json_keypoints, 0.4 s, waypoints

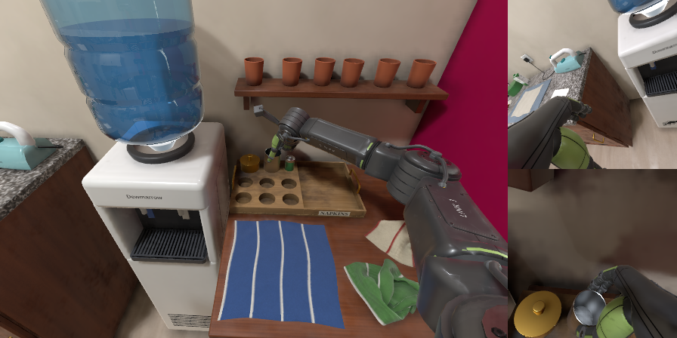R 658 -413 95, 26 22 -94, 64 -77 0, 48, tips 15 14 124, 24 78 125, 6 78 125, -10 43 56, -22 42 51. L 427 283 255, 0 0 -100, -100 0 0, 96, tips 15 12 123, 21 -106 124, 4 -106 125, -13 -107 122, -28 -104 102. Base. Head -28 38. Camera 99 -41 553, 69 -37 -62, -47 -88 0
{"right": {"points": [626.1, -439.6, 207.3, 635.6, -387.2, 94.5, 679.6, -439.4, 94.6], "thumb": [15.0, 14.4, 124.3], "index": [24.0, 77.5, 125.2], "middle": [6.3, 77.7, 125.3], "ring": [-10.0, 43.0, 55.7], "little": [-21.7, 41.5, 51.0]}, "left": {"points": [427.1, 283.4, 375.2, 368.9, 283.4, 255.3, 484.9, 283.4, 255.1], "thumb": [15.0, 12.0, 123.1], "index": [21.1, -105.6, 124.2], "middle": [4.0, -106.2, 125.3], "ring": [-12.6, -106.9, 121.5], "little": [-28.1, -104.4, 102.2]}, "base": [0.0, 0.0, 0.000], "head": [-0.488, 0.665]}

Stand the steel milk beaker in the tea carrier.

{"right": {"points": [626.4, -439.2, 199.7, 640.8, -392.5, 86.9, 675.2, -433.3, 87.0], "thumb": [15.9, 35.4, 120.4], "index": [22.7, 66.1, 123.4], "middle": [6.1, 67.4, 122.1], "ring": [-10.2, 42.8, 55.7], "little": [-21.0, 40.7, 51.8]}, "left": {"points": [427.3, 283.5, 375.2, 369.0, 283.4, 255.3, 485.0, 283.4, 255.0]}, "head": [-0.488, 0.666]}
